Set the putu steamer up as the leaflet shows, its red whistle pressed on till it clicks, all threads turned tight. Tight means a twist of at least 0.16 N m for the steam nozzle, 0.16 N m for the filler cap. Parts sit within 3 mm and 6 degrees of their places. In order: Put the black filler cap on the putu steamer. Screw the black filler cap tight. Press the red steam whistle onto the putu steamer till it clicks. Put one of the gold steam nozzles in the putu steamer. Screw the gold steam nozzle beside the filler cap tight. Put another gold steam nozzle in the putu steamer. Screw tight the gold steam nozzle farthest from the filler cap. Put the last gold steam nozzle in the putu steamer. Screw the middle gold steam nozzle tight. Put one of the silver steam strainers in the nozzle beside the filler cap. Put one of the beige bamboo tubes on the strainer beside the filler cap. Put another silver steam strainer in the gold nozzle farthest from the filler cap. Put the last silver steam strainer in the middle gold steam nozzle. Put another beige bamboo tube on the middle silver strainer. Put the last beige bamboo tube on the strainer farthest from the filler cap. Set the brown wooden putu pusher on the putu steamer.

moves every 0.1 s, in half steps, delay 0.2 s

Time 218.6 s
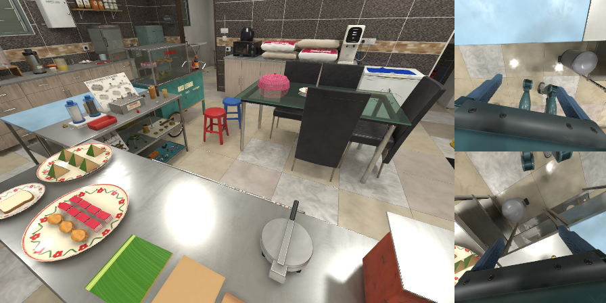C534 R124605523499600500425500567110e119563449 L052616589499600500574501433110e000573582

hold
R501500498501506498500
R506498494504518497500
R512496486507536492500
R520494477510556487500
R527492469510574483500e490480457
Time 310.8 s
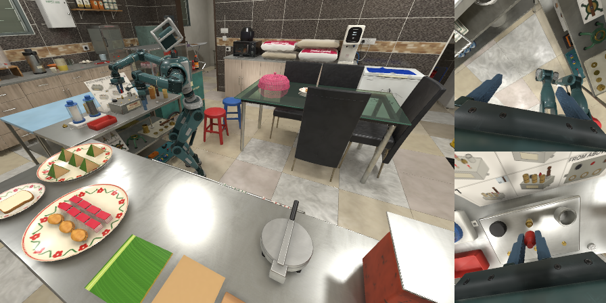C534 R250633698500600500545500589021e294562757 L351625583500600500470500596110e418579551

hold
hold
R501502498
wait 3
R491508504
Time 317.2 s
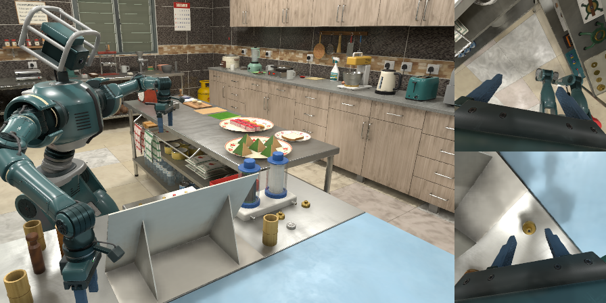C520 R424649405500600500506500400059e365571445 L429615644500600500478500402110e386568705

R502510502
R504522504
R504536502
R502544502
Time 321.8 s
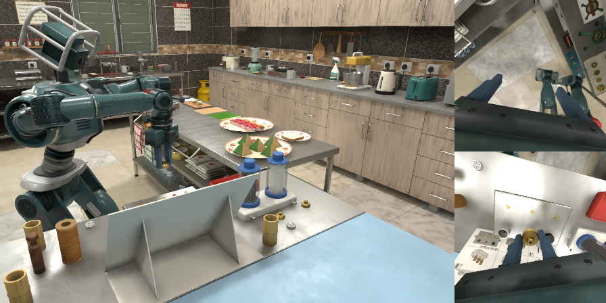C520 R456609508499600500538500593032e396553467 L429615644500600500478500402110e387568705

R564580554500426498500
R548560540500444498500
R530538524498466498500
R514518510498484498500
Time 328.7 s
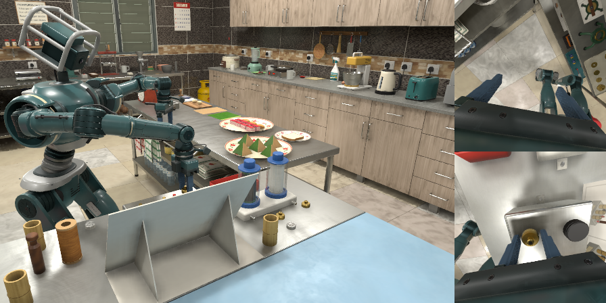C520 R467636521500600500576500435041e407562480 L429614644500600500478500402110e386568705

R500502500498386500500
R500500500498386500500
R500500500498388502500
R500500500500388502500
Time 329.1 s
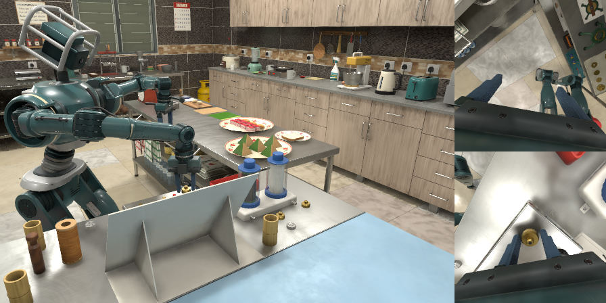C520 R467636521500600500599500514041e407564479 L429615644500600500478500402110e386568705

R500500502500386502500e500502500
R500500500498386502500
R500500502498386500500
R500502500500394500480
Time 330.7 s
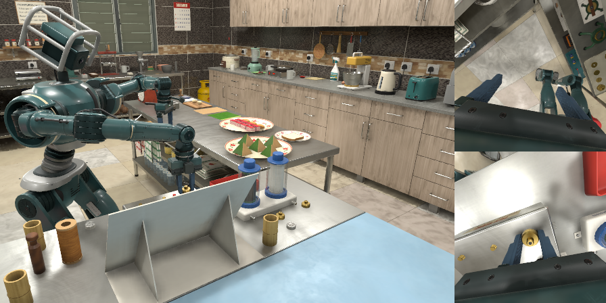C520 R467637521499600500597501523033e407564479 L429615644500600500478500402110e386568705

R500500500500622496500
R500500500500622498500
R500500500500622498500e500488504
R500500500500624496500
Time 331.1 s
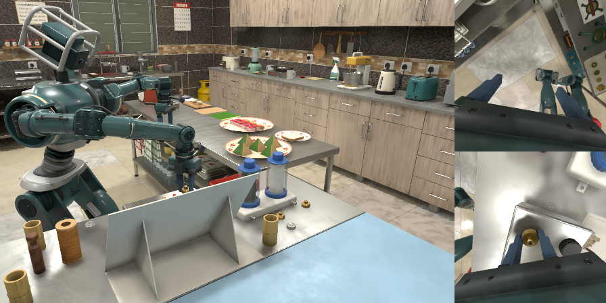C520 R467637521499600500579501438033e407563480 L429615644500600500478500402110e387568705

R500500500500622496500
R500498500500622498500
R500498500500622498500e502484508
R500498500500624498500
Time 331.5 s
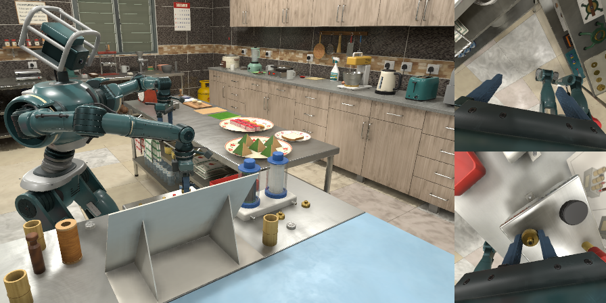C520 R467637521500600500501500400033e407561480 L429615644500600500478500402110e387568705

R500498500502622498500
R500498500502622498500e500480508
R500498500502622498500
R500498500502622498500
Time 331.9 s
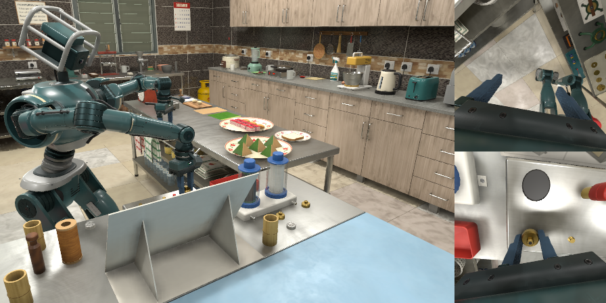C520 R467637521500600500422500437033e408557482 L429615644500600500478500402110e387568705

R500498500502622498500
R502498500502622498500
R502498500500622496500
R502498500500614496500
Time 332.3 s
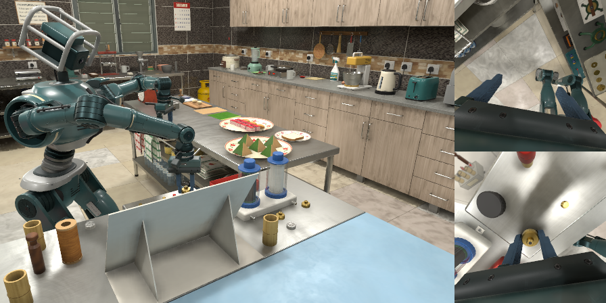C520 R467637521499600500402499521033e408554484 L429615644500600500478500402110e387568705

R502498500500572498500
R502498500500526498500
hold
R502498500500500498500
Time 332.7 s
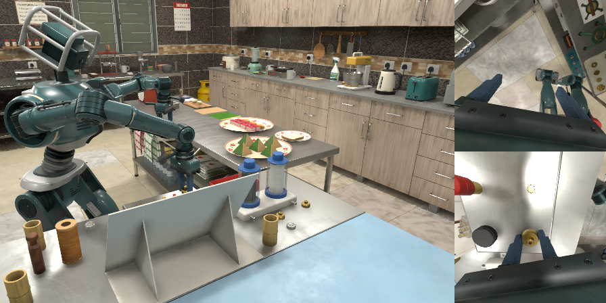C520 R467637521499600500428499569033e408552485 L429615644500600500478500402110e386568705

hold
R502498500500500498510
R502498500500500498508
hold
hold
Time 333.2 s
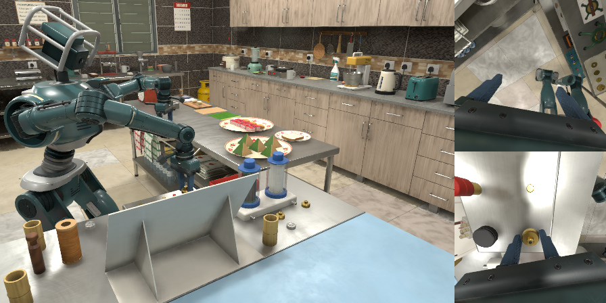C520 R467637521500600500428500570041e408552485 L429615644500600500478500402110e386568705

R498500500500492500500
R498500500500450500500
R500502500498404502500
R500502500498382502500
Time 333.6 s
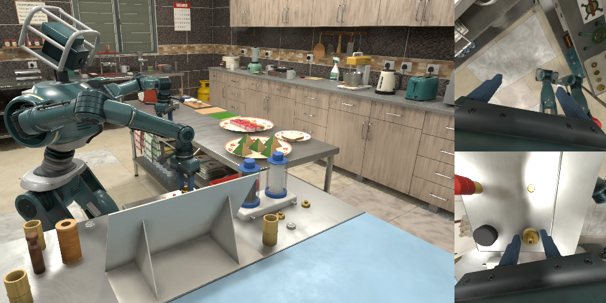C520 R467637521500600500419500558041e408552485 L429615644500600500478500402110e386568705

R500500500498378502500e500512494
R500500500498378502500
R500500500500378500500
R500500500500378500500
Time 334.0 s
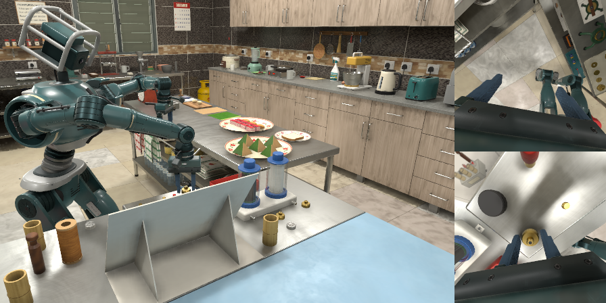C520 R467637521500600500403500475041e408556483 L429615644500600500478500402110e386568705

R500502500498378500500
R500500500498378502500
R498500500498378502500
R500500500500378502500e498506496
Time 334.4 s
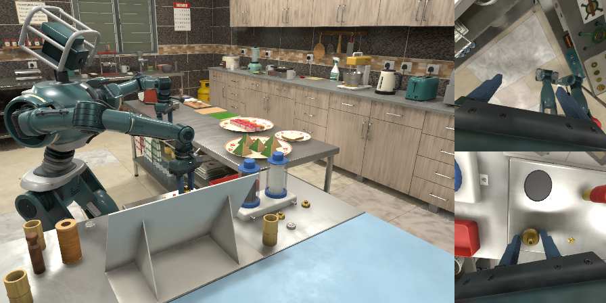C520 R467637521500600500460500408041e407559481 L429615644500600500478500402110e386568705

R500502500500378502500
R500500500498378500500
R500500500498378500500
R500500500500378502500
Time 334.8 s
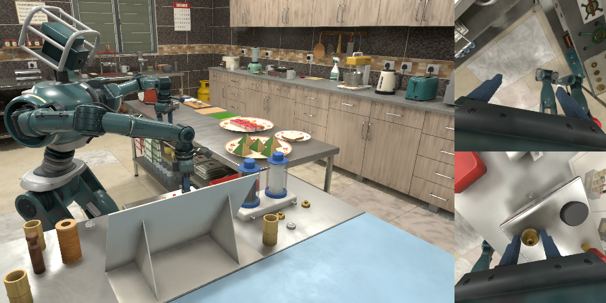C520 R467637521500600500547500412041e407561480 L429615644500600500478500402110e386568705

R500500500500378502500
R500500500500378502500
R500500500498378500500e500506498
R500500500498378500500
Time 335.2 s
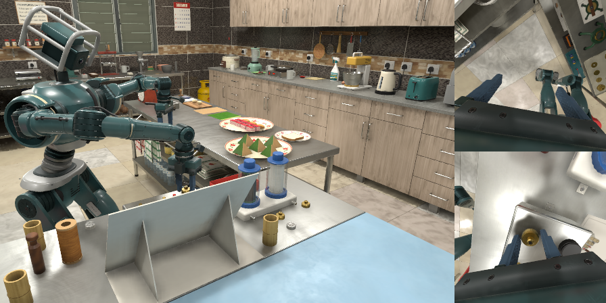C520 R467637521500600500598500481041e407564479 L429615644500600500478500402110e387568705

R500502500498378502500
R500502500498378502500
R500500502500378502500
R500500500500378502500e500500500
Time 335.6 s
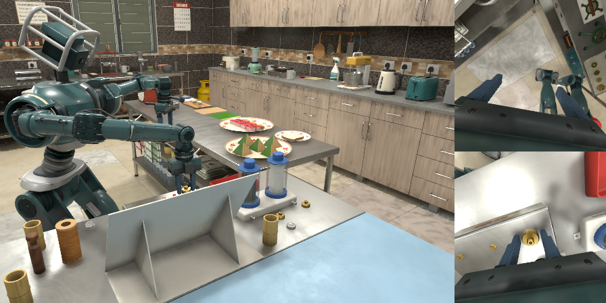C520 R467637521500600500576500565041e407566479 L429615644500600500478500402110e386568705

R500500500500388502480
R500500500500428500500
R500500500500472500500
hold
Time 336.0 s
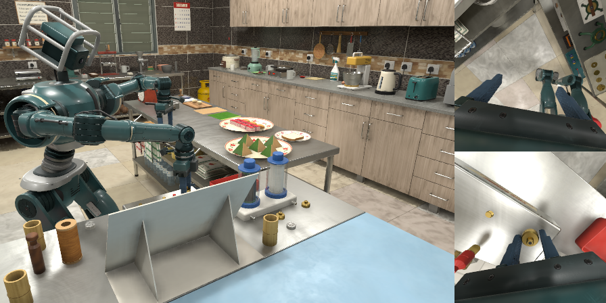C520 R467637521500600500511500599033e407566478 L429615644500600500478500402110e386568705

R500500500500508500500
R500500500500550500500
R500500500500596500500
R500500500500618498500
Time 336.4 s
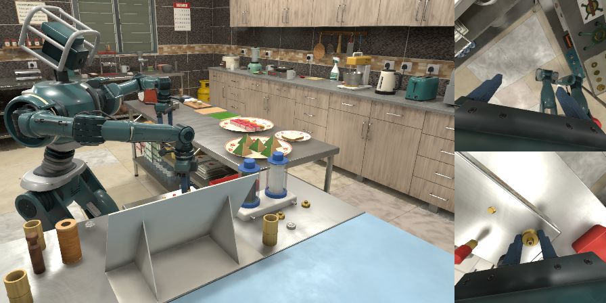C520 R467637521500600500523500597033e407566478 L429615644500600500478500402110e386568705

R500500500500622498500
R500500500502622498500e500488502
R500500500502622498500
R500500500500622498500
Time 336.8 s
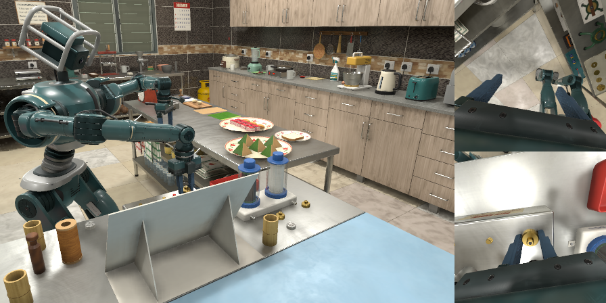C520 R467637521499600500590501544033e407565479 L429615644500600500478500402110e386568705

R500500500500622496500
R500500500500622496500
R500500500502622496500e500486502
R500500500500622498500
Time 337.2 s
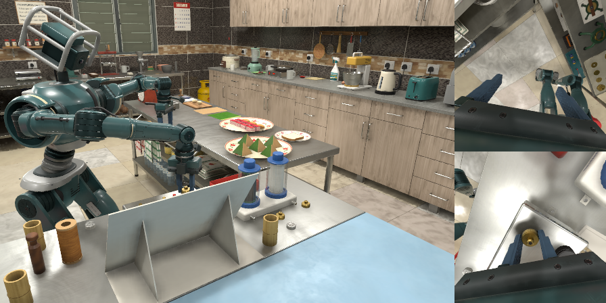C520 R467637521499600500590501457033e407564480 L429615644500600500478500402110e387568705

R500500500500622498500
R500500500500622498500
R500500500500622498500
R500500500500622498500
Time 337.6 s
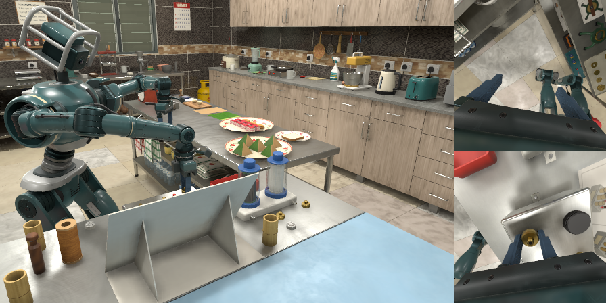C520 R467637521500600500523500403033e407561480 L429615644500600500478500402110e387568705

R500500500500622498500e500484506
R500498500500622498500
R500498500502622498500
R500498500502622498500
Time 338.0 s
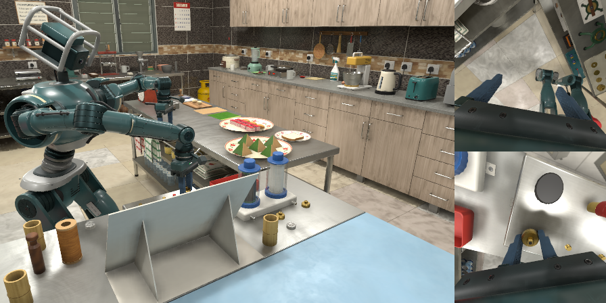C520 R467637521500600500438500421033e408559482 L429615644500600500478500402110e387568705

R500498500502622498500e500478510
R500498500502622498500
R502498500500622496500
R502498500500622496500
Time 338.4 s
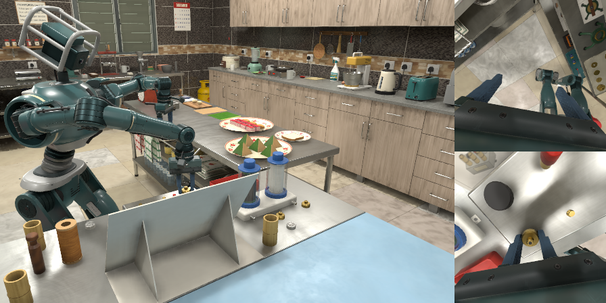C520 R467637521499600500400499500033e408555484 L429615644500600500478500402110e387568705

R502498500500612496500
R502498500500572498500
R502498500500528498500
hold
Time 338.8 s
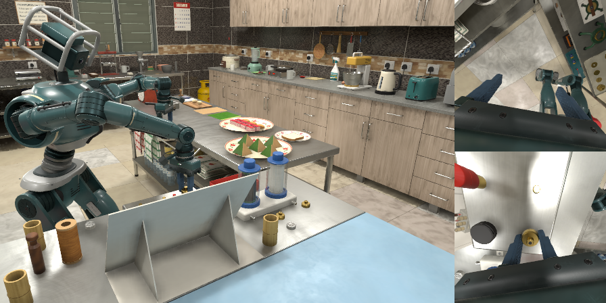C520 R467638521499600500427499568033e408553485 L429615644500600500478500402110e387568705

hold
R502498500500498498510
R502498500500498498508
hold
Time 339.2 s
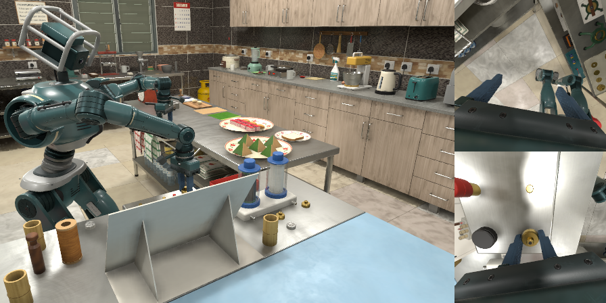C520 R467637521500600500428500570037e408552485 L429615644500600500478500402110e386568705

hold
R498502498500492500500
R500500500500450500500
R500500500498406502500
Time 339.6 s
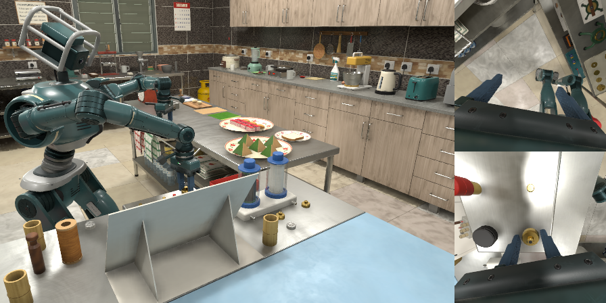C520 R467637521500600500426500568041e408552485 L429615644500600500478500402110e387568705

R500502500498384502500
R500502500498378502500
R500500500500378500500
R500500500500378500500
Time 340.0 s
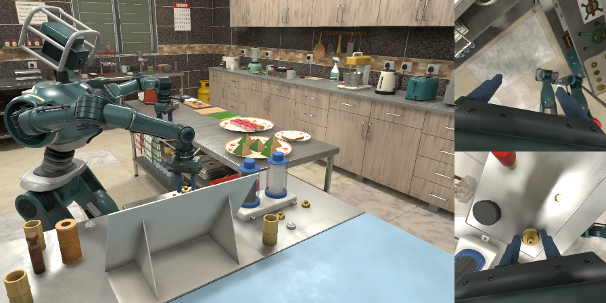C520 R467637521500600500400500496041e408556483 L429615644500600500478500402110e386568705

R498502500498378502500
R500500500498378502500e500506498
R500500500498378502500
R500500500500378500500
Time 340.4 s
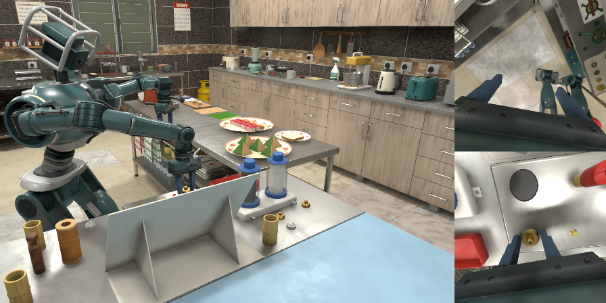C520 R467637521500600500440500420041e408559481 L429615644500600500478500402110e386568705

R500502500500378500500
R500500500500378502500
R500500502498378502500
R500500500498378500500
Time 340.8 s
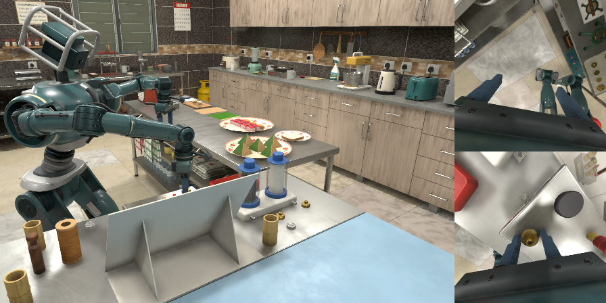C520 R467637521500600500526500403041e407561480 L429615644500600500478500402110e386568705

R500500500498378500500
R500500500500378502500e500508498
R500500500500378502500
R500500500498378502500
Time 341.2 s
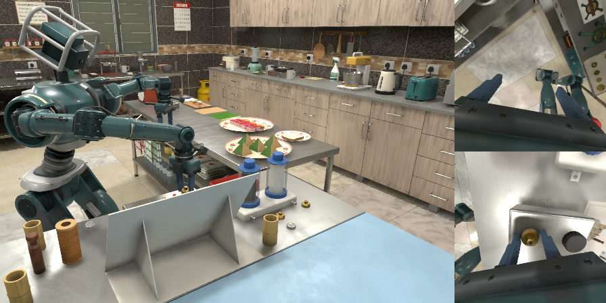C520 R467637521500600500592500460041e407564479 L429615644500600500478500402110e386568705

R500500500498378502500
R500500500500378502500
R500500500500380500500e500502498
R500500500500386500480
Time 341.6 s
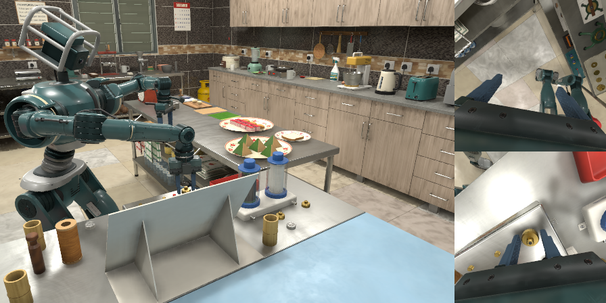C520 R467637521500600500589500547041e407566479 L429615644500600500478500402110e386568705

R500500502498428500500
R500502500498472502500
hold
R500500500500508500500
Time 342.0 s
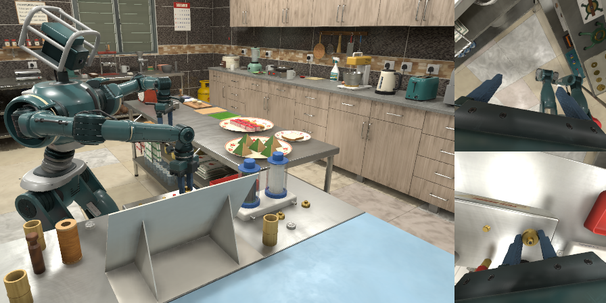C520 R467637521500600500551500586032e407566479 L429615644500600500478500402110e387568705

R500500500500552500500
R500502500502596500500
R500502500502616498500
R500502500502622498500e498488500
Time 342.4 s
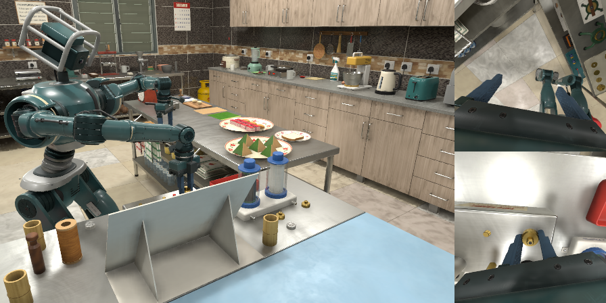C520 R467637521500600500578500563032e407566479 L429615644500600500478500402110e387568705

R500502500502624498500
R500500500500622498500
R500500500500620496500
R500500500500622496500
